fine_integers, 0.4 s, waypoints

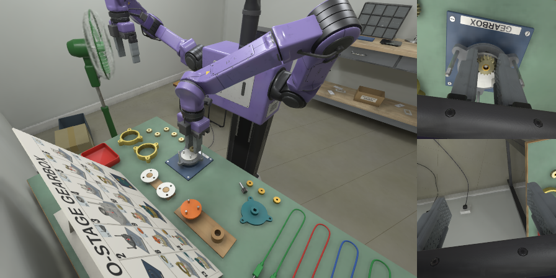R 363 -349 241, 0 0 -100, 0 100 0, 94. L 425 74 56, 0 0 -100, -1 100 0, 23. Camera 770 424 501, -59 -49 -64, -66 75 3
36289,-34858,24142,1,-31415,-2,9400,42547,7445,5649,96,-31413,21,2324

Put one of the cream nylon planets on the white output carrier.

36267,-34829,24120,0,-31415,1,9400,42545,7425,4975,109,-31424,-56,1
